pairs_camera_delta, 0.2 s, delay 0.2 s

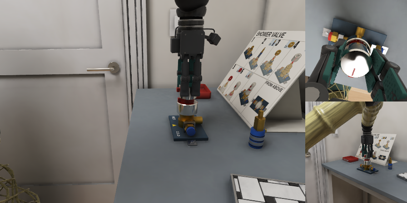R 97 -40 571, 2 94 33, 3 33 -94, 44. Base. Camera 278, -1 -94 -33

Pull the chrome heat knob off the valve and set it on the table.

position x=-3 y=-36 z=-11 rotation rx=+0.0 ry=+0.0 rz=+0.0 grip=-8 | base forward=+0 left=+0 turn_left=+0.0
